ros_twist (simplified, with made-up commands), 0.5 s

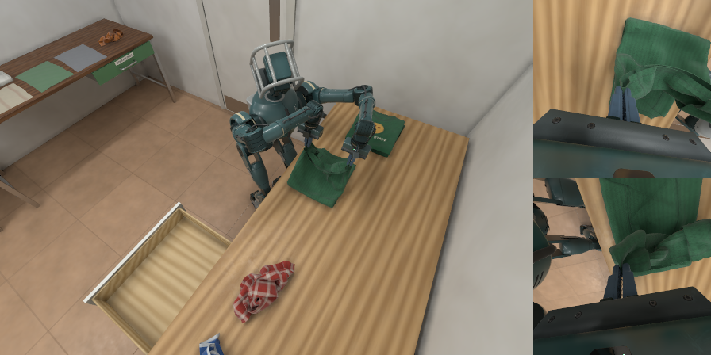R 303 0 1005, 2 -5 -100, 93 36 0, 4. L 512 78 1006, 2 -5 -100, -94 -35 0, 2. Base. Camera 875 -622 1902, -48 31 -82, 58 81 -4

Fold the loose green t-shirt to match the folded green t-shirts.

right_twist: {linear: {x: -0.024, y: 0.031, z: -0.039}, angular: {x: -0.25, y: -0.09, z: 0.00}}
right_gripper: {position: 0.001}
left_twist: {linear: {x: 0.002, y: 0.041, z: -0.038}, angular: {x: -0.26, y: -0.11, z: 0.00}}
left_gripper: {position: 0.002}
cmd_vel: {linear: {x: 0.000, y: 0.000}, angular: {z: 0.000}}
